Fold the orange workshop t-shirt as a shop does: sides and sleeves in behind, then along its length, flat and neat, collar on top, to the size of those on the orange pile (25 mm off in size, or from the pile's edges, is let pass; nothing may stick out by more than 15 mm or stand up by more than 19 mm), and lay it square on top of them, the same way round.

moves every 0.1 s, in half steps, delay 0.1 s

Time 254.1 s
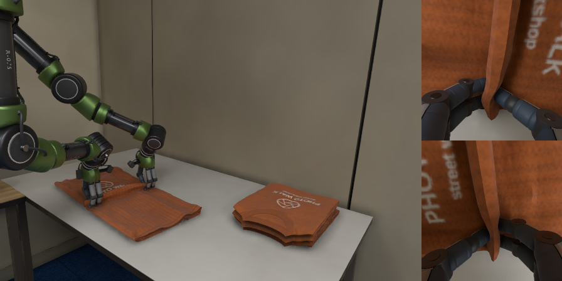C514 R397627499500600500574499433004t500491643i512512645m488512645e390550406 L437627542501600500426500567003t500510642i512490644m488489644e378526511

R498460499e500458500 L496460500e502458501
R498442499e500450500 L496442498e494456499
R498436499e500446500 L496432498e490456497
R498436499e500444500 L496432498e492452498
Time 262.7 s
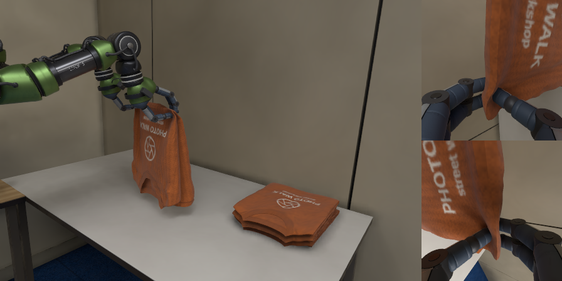C514 R472540477564557552544418536002t500492641i512512645m488513645e379519404 L434540522563559551454581463002t500508641i512489645m488489645e326520496

R529498492497474501500 L491498455500474500500
R525498495497476501500 L491500460498476499500
R521496495497480501500 L491498464498480499500
R515498496497484501500 L493498470500484500500
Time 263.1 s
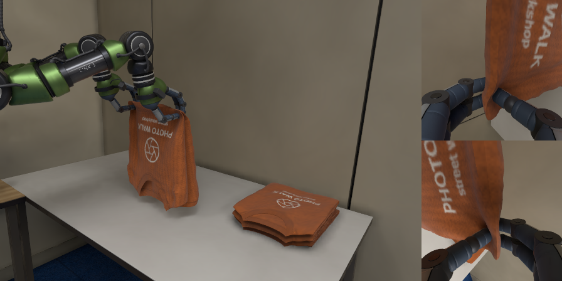C514 R477540476554558561539418543002t500492641i512512645m488513645e382520408 L433540515554559560460581456002t500508641i512489645m488489645e328520495

R511496496500488500500 L495498475500488500500
R505498498500490500500 L495498482500492500500
R504498497 L496500489500494500500
hold
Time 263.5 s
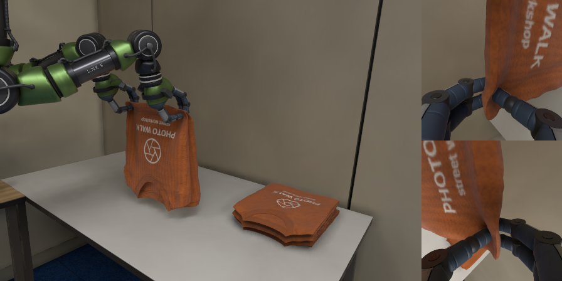C514 R480540475549558565535419546002t500492641i512512645m488513645e385520410 L432540511549559564464581453002t500508641i512489645m488489645e330520494

R500498500
hold
hold
hold
R496498498500498500500
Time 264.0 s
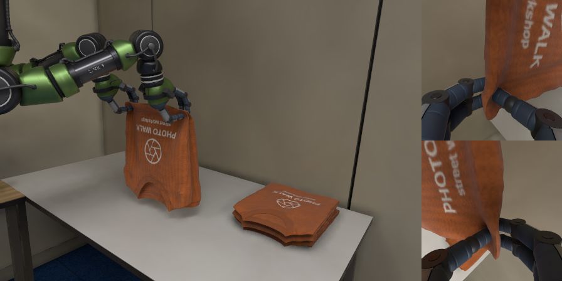C514 R480540475548559565535419547002t500492641i512512645m488513645e386520411 L432540510548559565465581453002t500508641i512489645m488489645e331519494

hold
L496498500
L494498499
hold
R497498501 L496498500
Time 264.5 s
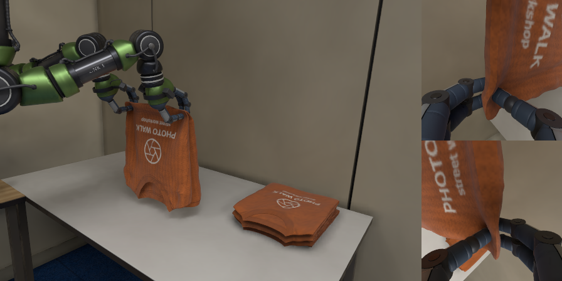C514 R480540475547559566535419547002t500492641i512512645m488512645e386520411 L432540510548559565465581453002t500508641i512489645m488489645e330520494

hold
hold
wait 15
B501496500
B502488500
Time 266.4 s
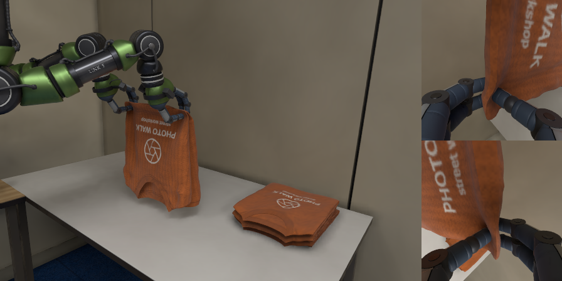C514 R480540475547559566535419547002t500492641i512512645m488512645e386520411 L432540510548559565465581453002t500508641i512489645m488489645e330520494

B504479500
B506471500
B508462500
B509455500
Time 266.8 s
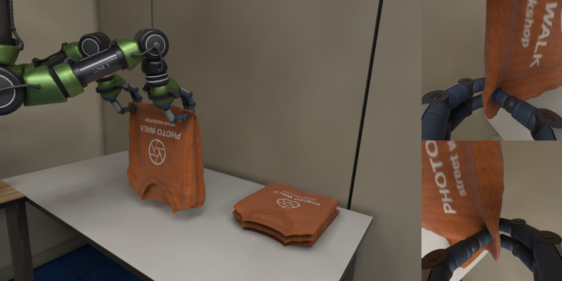C514 R485539471548559565534419548002t500492641i512512645m488512645e393520406 L438539506548559565465581452002t500508641i512489645m488489645e337520489

B511449501
B512445501
B512441500
B512439500
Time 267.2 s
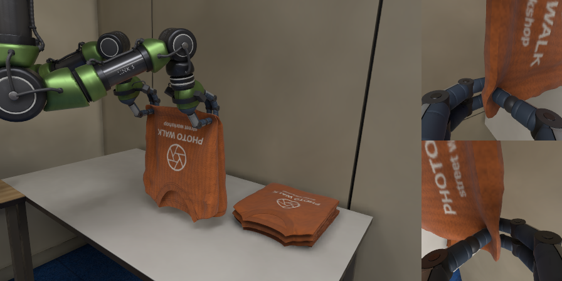C514 R504540458547559566534419547002t500492641i512512645m488512645e410520393 L456540493548559565465581453002t500508641i512489645m488489645e355520476

B512438500
B513438500
B512439500
B512442501
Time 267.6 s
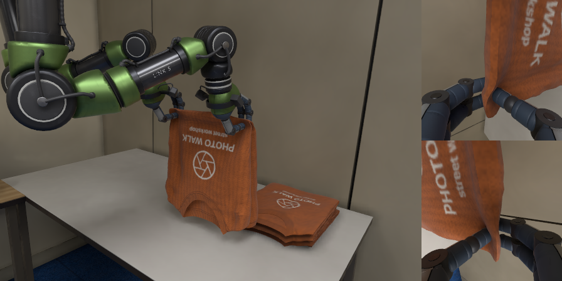C514 R526540442547559566534419547002t500492641i512512645m488512645e432520377 L478540477548559565465581453002t500508641i512489645m488489645e376520460

B511447501
B510453500
B508460500
B507467500
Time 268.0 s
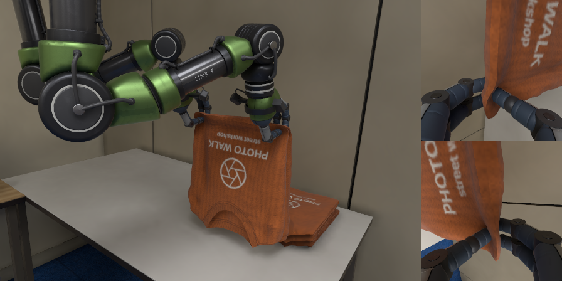C514 R546540428547559566535419547002t500492641i512512645m488512645e451520363 L498540462547559565465581453002t500508641i512489645m488489645e395520446

B505475500
B503483500
B501492500
hold
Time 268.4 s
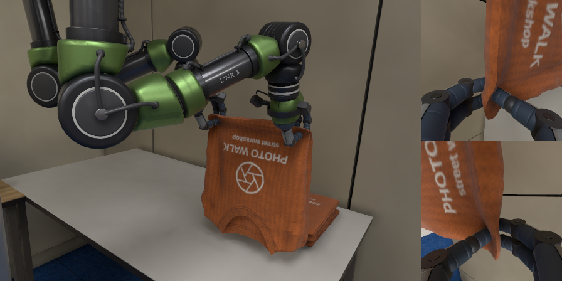C514 R555540421547559566535419547002t500492641i512512645m488512645e461520356 L507540456547559565465581453002t500508641i512489645m488489645e405520439

hold
hold
hold
hold
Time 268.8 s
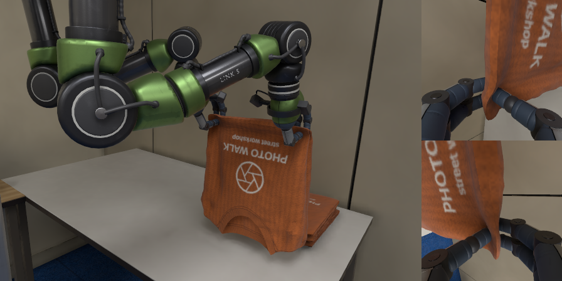C514 R554539421547559566534419548002t500492641i512512645m488512645e461520356 L506540456548559565465581452002t500508641i512489645m488489645e405520439

hold
hold
hold
hold
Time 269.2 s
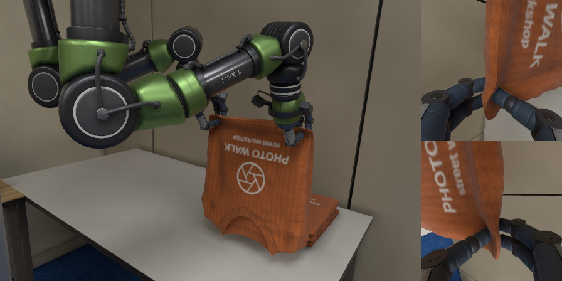C514 R555540421547559566534419547002t500492641i512512645m488512645e461520356 L507540455548559565465581453002t500508641i512489645m488489645e405520439

hold
hold
hold
hold
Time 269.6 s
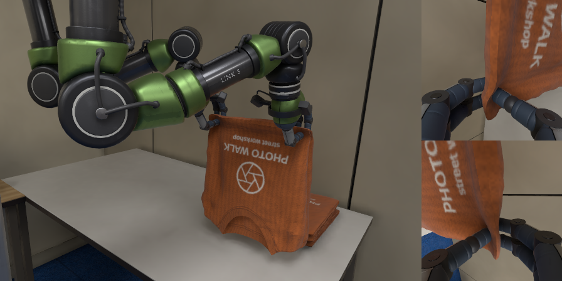C514 R555540421547559566534419547002t500492641i512512645m488512645e461520356 L507540456548559565465581453002t500508641i512489645m488489645e405520439

hold
hold
L498500499
R497502501 L498502499498498499500
R497506501498500499500 L498508499
